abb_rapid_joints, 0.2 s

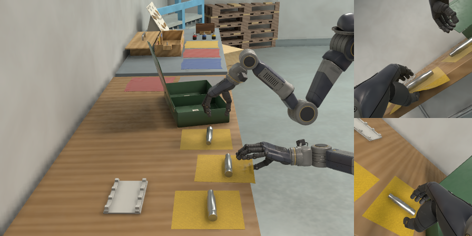R joints -23 42 16 92 -15 -95 1, 575 -116 952, -1 0 -100, 100 0 -1, 50, tips 15 14 124, 21 79 126, 4 79 125, -12 80 122, -28 81 109. L joints 84 35 -140 105 -73 -55 103, 475 117 855, 77 -3 -64, -64 3 -77, 49, tips 15 -34 125, 21 -99 126, 4 -98 125, -12 -99 122, -28 -97 106. Torso joints 565. Base. Camera 621 1350 1542, 7 -92 -38, -100 -6 -4
T_ROB_R: MoveAbsJ [-23.3,41.6,16.4,91.9,-15.1,-94.5,1.1], vmax, fine, tool0;
T_ROB_R: g_MoveTo 49.9;
T_ROB_R: Set_thumb [15.3,14.5,124.3];
T_ROB_R: Set_index [21.2,79.3,125.8];
T_ROB_R: Set_middle [3.9,79.3,125.4];
T_ROB_R: Set_ring [-12.1,79.5,121.7];
T_ROB_R: Set_little [-27.8,81.4,109.4];
T_ROB_L: MoveAbsJ [84.1,34.6,-140.3,105.0,-73.3,-54.8,102.6], vmax, fine, tool0;
T_ROB_L: g_MoveTo 49.4;
T_ROB_L: Set_thumb [15.3,-34.0,124.5];
T_ROB_L: Set_index [20.8,-98.5,125.5];
T_ROB_L: Set_middle [4.0,-98.2,125.2];
T_ROB_L: Set_ring [-12.2,-98.6,121.7];
T_ROB_L: Set_little [-27.6,-97.4,105.9];
Set_torso [564.5];
Set_base [0.0,0.0,0.0];

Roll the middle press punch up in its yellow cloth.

T_ROB_R: g_MoveTo 50.0;
T_ROB_R: Set_thumb [15.4,14.8,124.3];
T_ROB_R: Set_index [21.1,79.4,125.7];
T_ROB_R: Set_middle [4.0,78.9,125.4];
T_ROB_R: Set_ring [-12.1,79.7,121.7];
T_ROB_R: Set_little [-26.9,81.4,109.2];
T_ROB_L: g_MoveTo 36.6;
T_ROB_L: Set_thumb [15.4,-34.1,124.5];
T_ROB_L: Set_index [22.8,-84.5,127.6];
T_ROB_L: Set_middle [3.0,-87.6,126.7];
T_ROB_L: Set_ring [-14.2,-84.2,122.8];
T_ROB_L: Set_little [-31.3,-86.2,110.1];
Set_base [-0.2,-0.2,0.0];
